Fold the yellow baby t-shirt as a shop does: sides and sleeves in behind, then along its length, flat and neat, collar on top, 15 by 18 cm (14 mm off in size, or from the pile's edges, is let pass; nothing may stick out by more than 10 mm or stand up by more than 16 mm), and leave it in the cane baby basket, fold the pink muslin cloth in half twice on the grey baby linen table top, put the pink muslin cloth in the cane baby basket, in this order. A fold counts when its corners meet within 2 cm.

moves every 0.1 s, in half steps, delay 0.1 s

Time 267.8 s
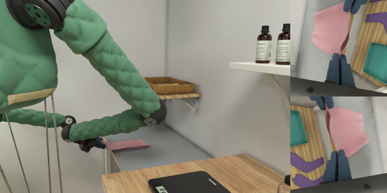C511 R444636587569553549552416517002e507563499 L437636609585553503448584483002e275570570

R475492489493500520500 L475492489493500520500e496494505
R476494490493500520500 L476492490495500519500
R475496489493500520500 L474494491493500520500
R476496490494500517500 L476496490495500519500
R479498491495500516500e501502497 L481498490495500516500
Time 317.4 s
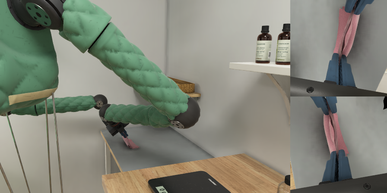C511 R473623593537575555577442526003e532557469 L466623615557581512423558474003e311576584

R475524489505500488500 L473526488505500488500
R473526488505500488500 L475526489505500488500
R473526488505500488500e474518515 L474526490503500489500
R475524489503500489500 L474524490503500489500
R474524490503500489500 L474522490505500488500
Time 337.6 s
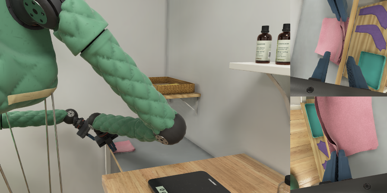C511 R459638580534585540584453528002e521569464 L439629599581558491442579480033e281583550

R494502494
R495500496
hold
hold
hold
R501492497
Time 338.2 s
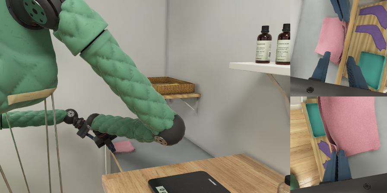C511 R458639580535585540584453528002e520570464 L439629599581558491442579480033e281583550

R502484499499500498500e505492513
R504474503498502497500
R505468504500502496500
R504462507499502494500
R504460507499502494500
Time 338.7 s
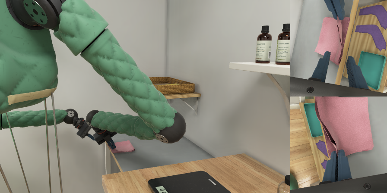C511 R459634581537584539583451528002e521569466 L439629599581558491442579480033e281583550

R501460511502502495500
R501466511502500495500
R500476509
R499482507501500497500
R500490504
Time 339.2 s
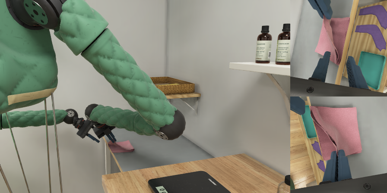C511 R459626584541583539581448527002e521567470 L439629599581558491442579480033e281583550

hold
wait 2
R503494498 L503498498
R505490502 L506498499500500500504
R507486505499500503500e508488509 L512498500501500502500
R508484507e509488511 L513498502499500503500
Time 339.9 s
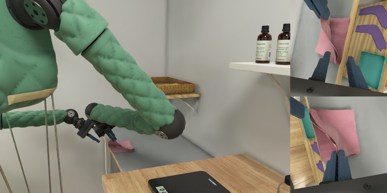C511 R459625585541582539580447527002e521567471 L439629599581558491442579480033e281583550

R510484506499500503500 L514498501499500503500
R509486504499500503500 L513498502499500503500
R507486505499500503500 L509498500499500503500
R505490502 L506498499
R502494499
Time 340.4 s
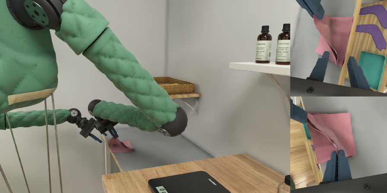C511 R461621587539584538582449527002e523565472 L442630601580560491440577479037e285584552

hold
hold
hold
L503496498499496503500
L505498502496492505500
L508498502492486507500
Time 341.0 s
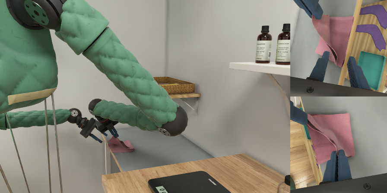C511 R462621587539584538582450528002e523564472 L443630601579560491439576478037e285585552

L508498502490482510500
L511498503488478511500e537524472
L512498505488474511500
L513502502487474514500
L511502503487474514500
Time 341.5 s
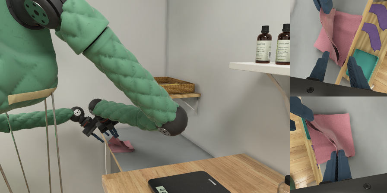C511 R462621587539584538582450528002e523564472 L445630602575566498438569461037e292589545

L514504504488478511500
L517508502492482509500
L521512504496490505500
L520516503
L517514502
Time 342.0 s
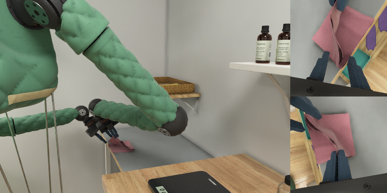C511 R462621587539584538582450528002e523564472 L449632603568573504441559445037e301594540

L512510500501500502500
hold
L501500497
hold
hold
L498498497500500500490
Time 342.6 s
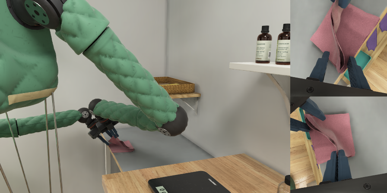C511 R462621587539584538582450528002e523564472 L452635604568573504441558445037e304595541

L498498497500500500480
L497500495
L499500494500500500492e509506495
L497500495
hold
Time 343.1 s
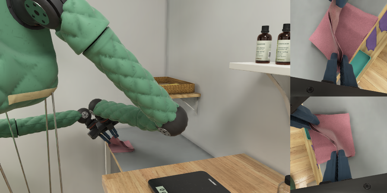C511 R462621587539584538582450528002e523564472 L451636603568573504441558445007e303595540

hold
L501498497500500500495
hold
L500498496
hold
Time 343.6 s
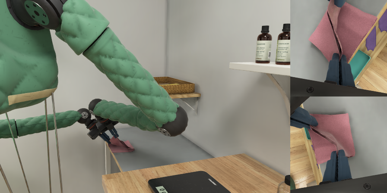C511 R462621587539584538582450528002e523565472 L451636603568573504440558445002e303595539

hold
hold
R503496498499500503500 L501492497501500502500
R507494496500498504500 L502486499500502504500
R511490496499496507500 L504478500500506509500
R516490496499496507500 L509472500500508512500
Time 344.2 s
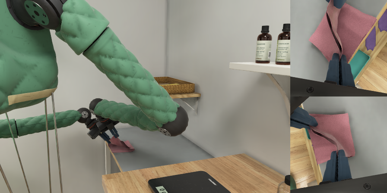C511 R462621587537585538583451528002e524564471 L451635603567574504440557445002e303595540

R519488496498496508500 L512468500499508514500
R521488497498496508500 L513462502499510514500
R524486498497496511500 L515460503499510514500
R525488500497496511500 L517462502498508513500
R528486500498496508500 L521462504498508513500e546494541
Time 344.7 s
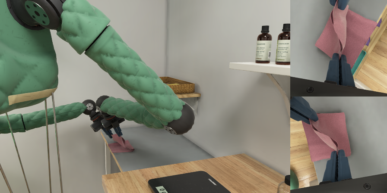C511 R467619587530588538585458532002e529561467 L454627604558581499429550450002e308593550

R530488499498496508500 L523464503500508512500
R529488502498496508500 L525466504500508512500
R530488504498498508500 L525468507500508512500
R532488505498498508500 L527470508500508512500
R532490505499496510500 L530472508500508512500
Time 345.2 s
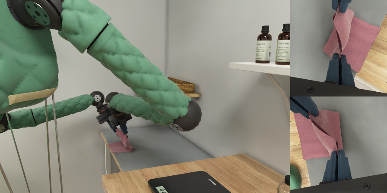C511 R475616588522591536587465535002e534557464 L460619606549587494421541454002e318591560

R532490505499496510500 L533474509500506512500
R532490505499496510500e520478498 L533474509499506510500
R528494505498496508500 L531480506499506507500
R523494503497496506500 L529482507499504507500
R517494502498498505500 L521488504499504507500
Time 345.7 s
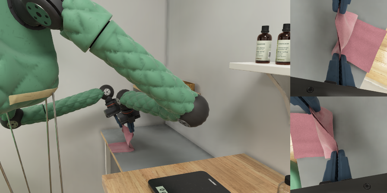C511 R483614590513592536588473539002e539552461 L468613608541591491415534459002e330589569

R513496502 L513490502
R507498501498500501500 L505494502
hold
hold
R496498497500500500500
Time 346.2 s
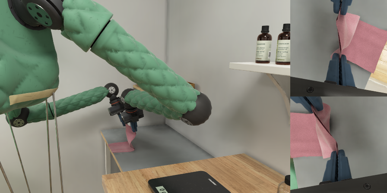C511 R486614590510593535588476540002e540551460 L472612609537592490414531460002e335588572

hold
R498494497 L499496498499500503500
R501492497498498501500 L502494499497498504500
R502488495499496503500 L504492500497498506500
R503486494499496503500 L504492500498498508500e533498506
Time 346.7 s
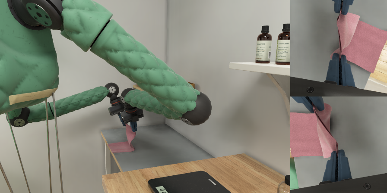C511 R486613590509593534588476541002e540550460 L472612609536593490413529460002e336587572

R502484492499498503500 L506490499496496509500e535496505
R502486495497498504500 L503492498496496509500
R500488496 L502494499497498506500
R500490496498498501500 L502496499497498504500
hold
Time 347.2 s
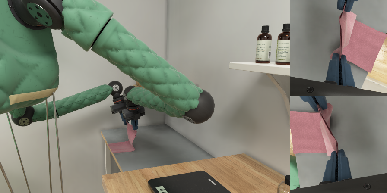C511 R487611589506594534588479543002e542548459 L474611609530595488413522457002e341587573

hold
R497498499
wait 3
L496496500
hold
hold
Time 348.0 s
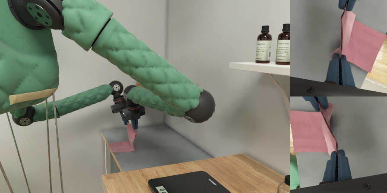C511 R487610589506594533588479544002e542548459 L474610609529595487413521456002e342587573

L498498501
hold
hold
L497496499
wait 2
R502498499501498497500 L499496498
R505498502503498496500 L502496499499498503500
R512500505505496493500 L504496500499496503500
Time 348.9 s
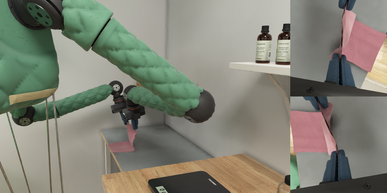C511 R487610589506594534587479544002e542548459 L474610609529595487413521456002e342586573

R517500506506494490500 L508496502499494503500
R520500507505494488500 L510498501499494503500
R517500506505494488500 L510496501499494503500
R515500506506494490500 L505496502499494503500
R511498503505496493500 L503496501
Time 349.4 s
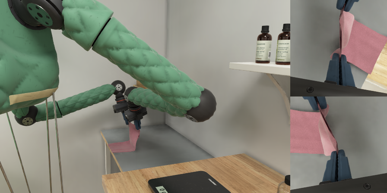C511 R491611590512592538583470547002e543547458 L477610610527595488414518452002e346586573

R505498502502498495500 L500496500498498501500
hold
hold
hold
R499498498
hold
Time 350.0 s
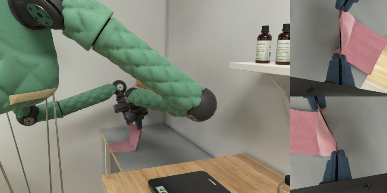C511 R493611591514590540581466548002e543546458 L477610610527596487415517450002e347586573

hold
R497504499501500497500 L497498499503500496500
R495512498503502496500 L495498498504500495500
R489518497503502494500 L488500495505502493500
R485520494503502494500 L482500492508502489500
R474520491502502492500 L473502488508502486500
R468520488502502492500 L465500487508502486500
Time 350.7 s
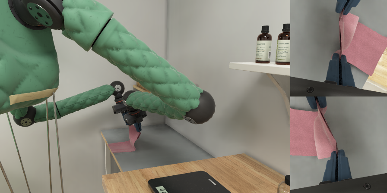C511 R492614591517589542580462546002e542549458 L476611609531594490416523451002e343587572

R464520486504504491500 L463504487508502489500
R464520486 L463508487506500490500
R466522485502502492500 L464510488506500490500e459510477
R467524486502502492500 L464514488506502490500e458510475
R470526487502502492500 L465516490507502492500
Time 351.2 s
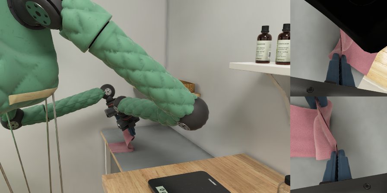C511 R483619588523586545579456544002e537555458 L468613605541591496418534454002e329590566

R470528487502502495500e481518511 L465518490507502492500
R472530486502502495500 L467520491507500492500
R474528487502504495500 L470522492507500492500
R474528487501504493500 L470526492506502490500
R476528486501502493500 L471526493506502490500
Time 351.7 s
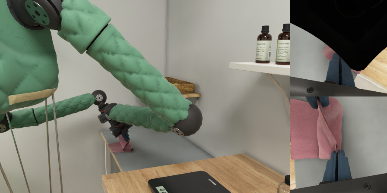C511 R476626586528584547577452541002e532560459 L461619603547588500420543457002e317591560

R477526488503502494500 L475528496505500493500
R482522489503502494500 L476530498505500493500
R482520489502502495500 L479532500507502492500
R482520489502502495500 L482534501506502490500e479502480
R483518491503502494500 L487530501507502492500
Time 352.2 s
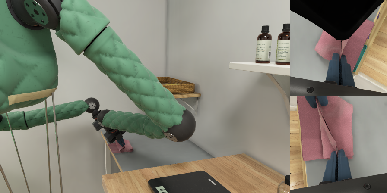C511 R470632584533581548575447539002e527565459 L455628602554584503423551460002e308591555

R486512492503502494500 L488526500507500492500
R492508493502502495500 L491520500505500493500
R494506494 L496514500
L497506499
L499500498502500499500
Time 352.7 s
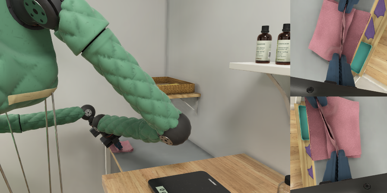C511 R467636583537579549573443537002e524568459 L453634602559580506427557463002e303592551

hold
hold
hold
hold
R501492497500502500500 L500490500499500503500
R502484499499502503500 L503480501497502504500
